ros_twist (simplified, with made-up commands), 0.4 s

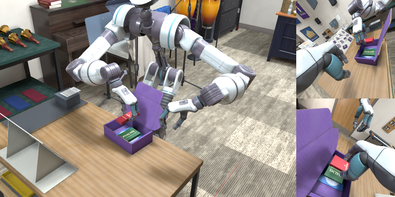R 630 236 957, 0 0 -100, 19 98 0, 39, tips 21 25 153, 30 84 155, 6 84 154. L 657 500 1020, 14 -22 -97, -54 81 -26, 30, tips 21 -33 153, 30 -83 154, 6 -83 155. Base. Camera 1652 1007 1841, -72 -46 -52, -55 83 2

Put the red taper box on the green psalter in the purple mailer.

right_twist: {linear: {x: -0.011, y: 0.006, z: -0.118}, angular: {x: 0.00, y: 0.00, z: -0.02}}
right_gripper: {position: 0.024}
right_thumb: {thumb_x: 0.000, thumb_y: 0.000, thumb_z: 0.000}
right_index: {index_x: 0.000, index_y: 0.000, index_z: 0.000}
right_middle: {middle_x: 0.000, middle_y: 0.000, middle_z: 0.000}
left_twist: {linear: {x: 0.000, y: 0.000, z: 0.000}, angular: {x: 0.00, y: 0.00, z: 0.00}}
left_gripper: {position: 0.030}
left_thumb: {thumb_x: 0.000, thumb_y: 0.000, thumb_z: 0.000}
left_index: {index_x: 0.000, index_y: 0.000, index_z: 0.000}
left_middle: {middle_x: 0.000, middle_y: 0.000, middle_z: 0.000}
cmd_vel: {linear: {x: 0.000, y: 0.000}, angular: {z: 0.000}}
